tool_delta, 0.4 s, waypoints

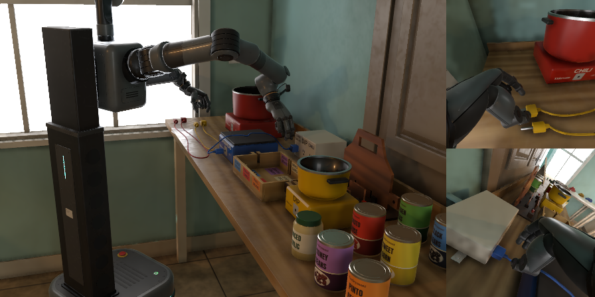R 248 480 1666, 17 99 4, 29 -1 -96, 31, tips 16 23 123, 26 71 125, 6 71 124, -13 40 67. L -100 503 2165, 18 82 -54, -89 -10 -45, 21, tips 17 -20 123, 26 -72 125, 6 -44 75, -13 -40 67. Base. Camera 574, 0 31 95, 100 -1 0

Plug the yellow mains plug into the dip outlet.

R500500500500500500499t500500500i500500500m500500500r500500499 L485498551501500498500t500500500i500500500m500499500r500500500 B500500500
